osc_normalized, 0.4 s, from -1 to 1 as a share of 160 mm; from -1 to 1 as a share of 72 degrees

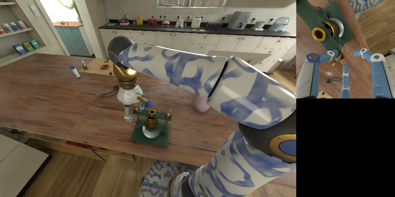R 267 281 202, 0 0 -100, -50 87 0, 46, tips 0 -29 146, 27 16 146, -28 16 147. Base. Head 11 46. Camera 19 167 557, 69 13 -72, 19 -98 0

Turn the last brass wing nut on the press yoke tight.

[0.105, -0.043, -0.027, 0.002, -0.003, -0.037, 0.46, 0.000, 0.010, 0.007, -0.019, -0.013, 0.007, 0.031, -0.019, 0.000, 0.000, 0.000, 0.000, 0.000, 0.000]
